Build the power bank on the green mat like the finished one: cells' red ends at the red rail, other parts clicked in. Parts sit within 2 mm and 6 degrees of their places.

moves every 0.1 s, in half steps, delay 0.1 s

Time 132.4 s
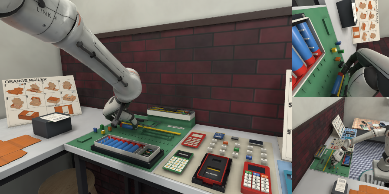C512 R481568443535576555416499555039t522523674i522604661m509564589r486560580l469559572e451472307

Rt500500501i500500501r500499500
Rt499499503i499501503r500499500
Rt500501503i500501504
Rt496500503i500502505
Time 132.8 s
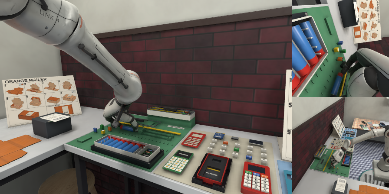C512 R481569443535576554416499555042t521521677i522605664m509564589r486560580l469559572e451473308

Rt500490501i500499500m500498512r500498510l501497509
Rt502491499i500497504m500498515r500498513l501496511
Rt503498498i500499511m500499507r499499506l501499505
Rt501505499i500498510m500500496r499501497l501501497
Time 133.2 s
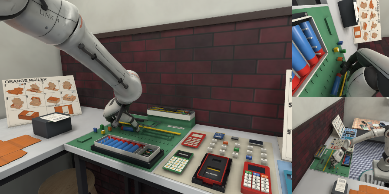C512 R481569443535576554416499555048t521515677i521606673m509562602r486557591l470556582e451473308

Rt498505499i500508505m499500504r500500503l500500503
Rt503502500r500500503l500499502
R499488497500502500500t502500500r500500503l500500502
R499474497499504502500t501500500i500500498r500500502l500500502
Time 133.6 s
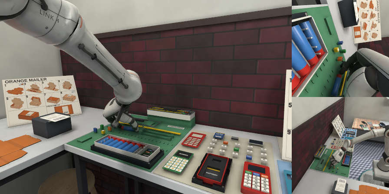C512 R481568443535576554417499555047t523519677i521613678m508562605r486558591l470556582e451472307

R500472500494516506500t499505494i500493488
R501482503491532511500t500511485i502488479
R500490504490538513500t500509482i502490483
R501492503492538514500t500502492i502490492l501500500
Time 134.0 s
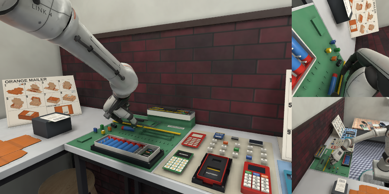C512 R481565443539582542429498571030t523530662i523600658m508562606r486557593l469556585e449472306

R501494503492538514500t501503492i501490499
R502496501493536515500t502509495i502488500
R501496503495536516500t502511496i501495500
R502496504495538516500t501509499i500496500
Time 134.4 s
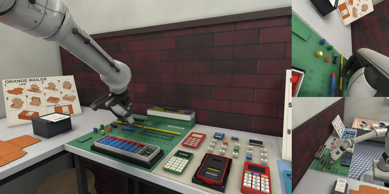C512 R482565443538589526452496587016t524538655i525589657m508562605r486557593l470556584e448472307

R503496502495540516500t500506500
R502496501497540517500t500497499i500498499
R502496501500542519500t500499499i501495498m500500498r500500498l500500498
R503498499500542519500t500502500i500499500m500501500r500499500l500500501
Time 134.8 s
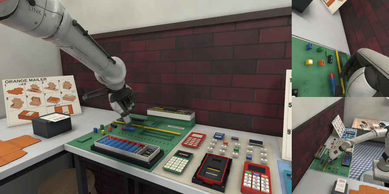C512 R482565443531594512481494598013t524540654i525587656m508561605r486557593l470556584e447473309

R503498499502544520500t500506500m500500501r500500501l500500501
R504498500504548521500t500503500i500499500m500500501r500500501l500500501
R506498499505550522500t501504499i501495498m500500497r500501497l500500497
R504498498508552521500t500499500i500499499m500501500r499500500l501500500
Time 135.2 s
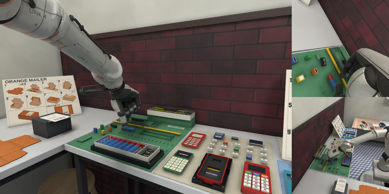C512 R482565443518598505518492598006t524545654i526585656m509561604r486557593l469556584e447473311

R504498498511554521500t500502499i500498499m500501500r500500499l501500499
R504502498512548519500t500501501i499502501m500500502r500500502l500500501
R502508497509536512500m500500502l500500501
R500510496505522508500
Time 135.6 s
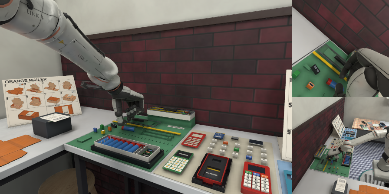C512 R483566443506599509551489585006t525547655i525586656m509562605r486557593l470555584e446473311

R499506497
R499502497500502500500
hold
hold
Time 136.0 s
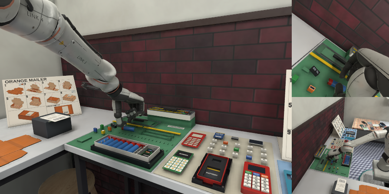C512 R482567443505599509555489583006t525547655i525586657m509562605r486557594l470555585e446473311

R505510496500490500500
R509520494500482500500
R508526495502486501500
R505522496503492499500
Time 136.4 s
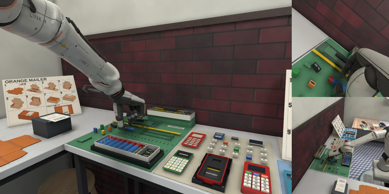C512 R483571443505599510547489587006t525547655i525586657m509562605r486557594l470555585e447474312

R502514497
hold
R499498497
Rt499503500i500497500
Rt500505500i501495500
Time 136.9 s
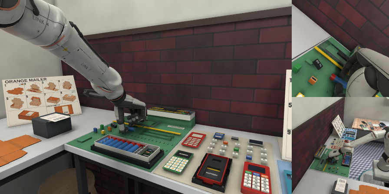C512 R484573443505599510546489588006t525547655i525586657m509562605r486557594l470555585e447474312

Ri501495500
Rt500499499i500499499
Rt500502498i500497498m500500499r500500499l500500499
Rt501505497i501495497m500499495r500500496l501500496
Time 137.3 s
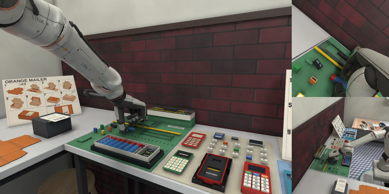C512 R484573443505599510546489588002t524549654i526584657m509562605r486557594l470555585e447474312

Rt501507497i501493497l501501496
Rm500500495r500500496l501501496
Rt501507497m500500495r500500496l501501496
Rm500500496r500501496
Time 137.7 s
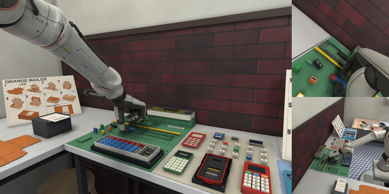C512 R484573443505599510546489588002t524550654i525583657m509561598r486557588l470557579e447474312

Rm500500496r500501496l500501497
R501496498m500500496r500501496l500501497
R502482497m500500496r500501496l500501497
R501466494499504502500m500501496r499501496l500501497
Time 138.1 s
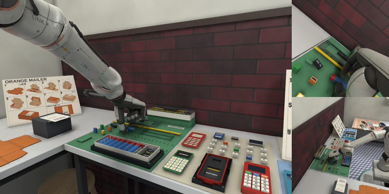C512 R484572443505599510546489588001t524549654i525583657m509561593r486558583l470558575e447473312

R504448479501518503500
R508444460501532503500m500502498r499502498l500501498
R513458437501548503500
R517482423500562504500
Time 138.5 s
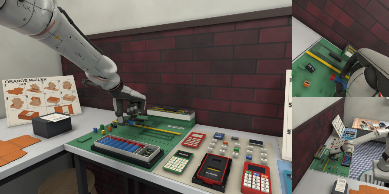C512 R485562437505599510561489579002t524550654i525583657m509563590r485560580l469559572e445472306

R520494414500570504500
R521496409501576503500
R521498405501578503500
R521500405501578503500
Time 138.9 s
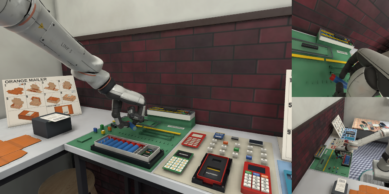C512 R489561416506599510595492529003t524549654i525583657m509564590r485560580l469559572e442469297

R521500405501578503500
R519500408501578503500
R518500413499576502500
R519502415499572502500
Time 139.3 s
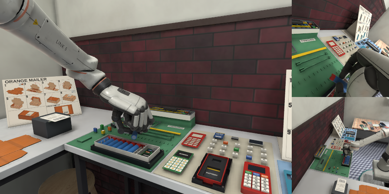C512 R493561396508599509596495472003t524550654i525583657m509564590r485560580l469559572e442469297

R514508436499554502500
R509512459497534501500
R505510477497518501500
R504504490497508501500
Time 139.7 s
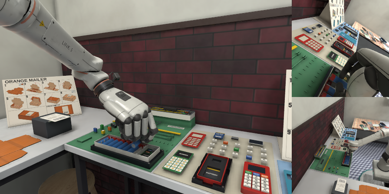C512 R495563386510599508584496446003t524549654i525583657m509564590r485560580l469559572e442469298

hold
hold
R498504499
R498510499498498499500
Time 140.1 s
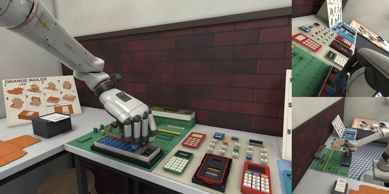C512 R495564386510599507583495445003t524549654i525583657m509564590r485560580l469559572e442469299

R500518500
R501522498
R499516494
R497506493
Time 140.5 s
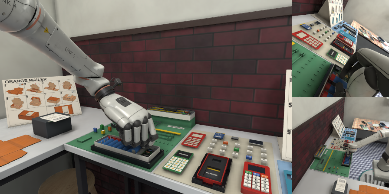C512 R495568386510599506584495446003t525549654i525583657m509564590r485560580l469559572e443470301

R498500496498500503500
R499500497495500504500
R501500498492500505500
R501502498491500506500
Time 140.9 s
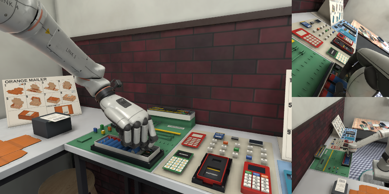C512 R495568385508600502584495446003t525549655i525583657m509564590r485560580l469559572e443470302

hold
R500500500t500506498i501495498
Rt500502499i500498499
Rt500499500i500501500
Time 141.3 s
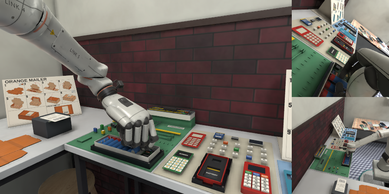C512 R495568386506600500584495446003t524549655i525583657m509564590r485560580l469559572e443471304

R501500498t500498500
Ri500502500
R501500498i500501500
hold
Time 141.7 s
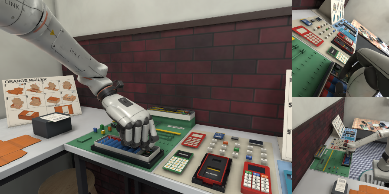C512 R495568386506600500584495446004t524549654i525585656m509564590r485560580l469559572e443471304

hold
R501492498
R501480498499498502500r501500500l499500500
R501472498499486502500i499501500m500499504r501499502l499499502
R501472498500472500500i500501500m500499508r501496505l501496504
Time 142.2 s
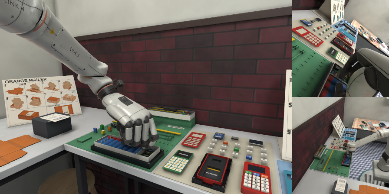C512 R495566386505600500585496448005t524548654i525585656m509564590r486560580l468559572e443470302

R501480498500456500500m500500508r500498508l501499506
R504492498501440503500m500499509r499499506l502497505
R504498498500430504500m500499507r499500503l501499507
R504496498501430503500r500500503l501499506
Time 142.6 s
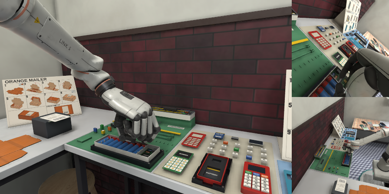C512 R496563386503600501598497483005t524547655i525586656m509562601r486557588l469555579e441468288

R504496498501428503500m500500503r500500503
R503498499501428503500r500500503
R503498499501432503500r500500503
R503498499501438503500
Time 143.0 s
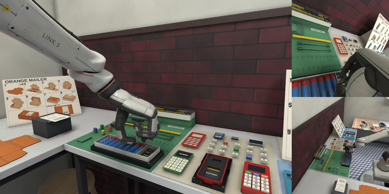C512 R496563386501600500593499537005t524547655i526586656m509561605r486557592l470555584e438467274

R503498499503444502500
R503498499503450502500r500500501
R503496499502454501500
R504496500500460500500
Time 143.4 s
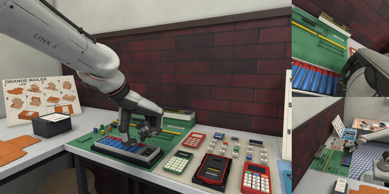C512 R496563386500600500570501571005t524547655i526586656m509561605r486557594l470555584e435468270

R504498500502472501500
R502498501502482501500
R500498500502490501500
hold
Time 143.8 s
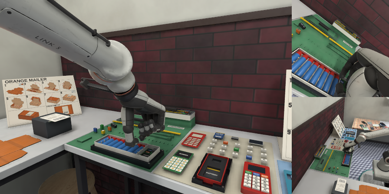C512 R496562387500600500554500584005t524547655i526586656m509561605r486557594l470555584e434468271

R501500498
hold
R502498504
R506492513500502500500
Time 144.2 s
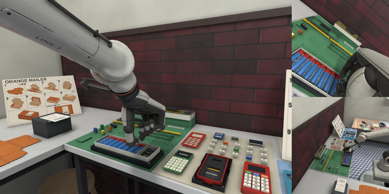C512 R497563387500600500554500584005t524547655i526586656m509561605r486557594l470555584e434468271

R514490530
R527492556500502500500t500503499i500498499m500501499r500500499l500500499
R538498580500502500500t500501500i499500500m500501500r499500500l501500500
R547500599500504500500t500503499i500498499m500500499r500500499l501500499
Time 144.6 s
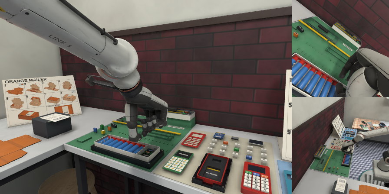C512 R501561396499600500555501584003t524549654i525585656m509562604r486557593l470555584e441467282

R551500609t501505498i501495498m500500496r500500496l501501497
R551500611503504499500t501506497i501493497m500500495l501500496
R551502609504504498500t500498501i500501501m499500503r500500502l500500502
R543512594504504498500t499496502m499500503r500500503l500500503
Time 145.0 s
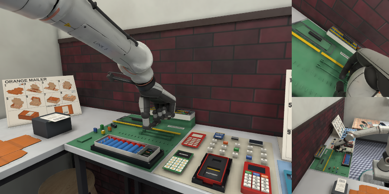C512 R512561420498600498557502582000t525554652i526580654m509562600r486557590l470556581e452472305

R534520575i499503502m500500503r500500503l500500503
R523526550m500500502
R514522527504502498500
hold
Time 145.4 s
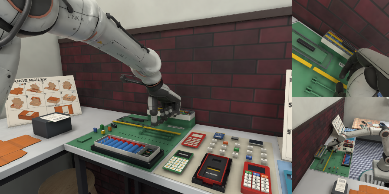C512 R518566434499600499558502581002t524549654i525584656m509561605r486557594l470556585e458477317

R503502499
hold
R501498498
R501502498
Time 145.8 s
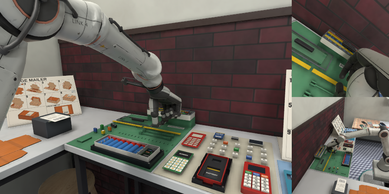C512 R519567435499600500559501581002t524549654i525584657m509561605r486557594l470555585e458477317

R502510497503500499500
R504520498
R504522498
R501520498
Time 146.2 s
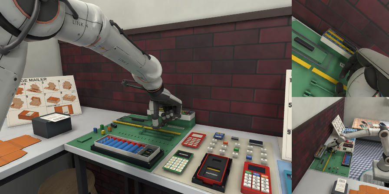C512 R519570435500600501559500581002t524549654i525584657m509561605r486557594l470555585e458478317

hold
hold
R499498497i501499500
Rt500505500i501496500
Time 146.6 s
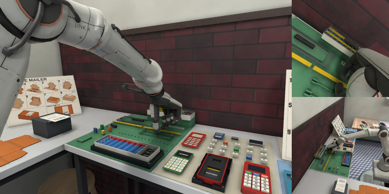C512 R520572435500600501559499581002t524549654i525584657m509561605r486557594l470555585e459478317

Ri501495500
Ri500495500
Rt500503500i500498500
Rt500500499i500498499m500501499r500500499l500500499
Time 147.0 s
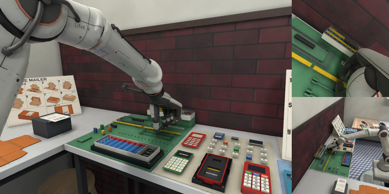C512 R520572435500600501559499581000t524553655i526580657m509561606r486557594l470555585e459478317

Rt500502498i500496498m500500496r500500496l500500496
Rm500500495l501501496
Rt501504499m500500495r500500496l501501496
Rm500500495r500500496l501501496
